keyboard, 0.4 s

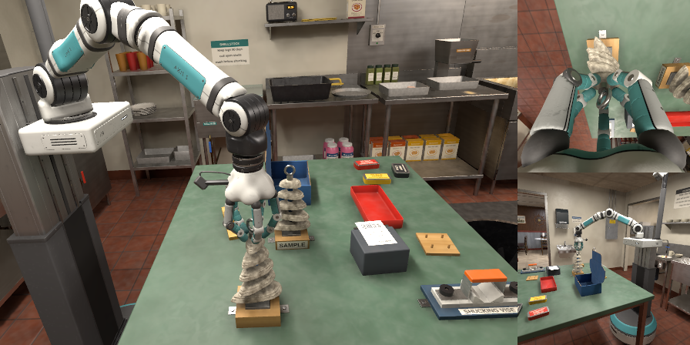R -35 411 619, 0 100 0, 84 0 55, 27, tips 0 -21 146, 20 -6 147, 12 18 147, -13 18 147, -21 -7 146. Base. Camera 633, -2 41 91, 100 5 0

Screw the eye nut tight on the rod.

> s1 q44 x1
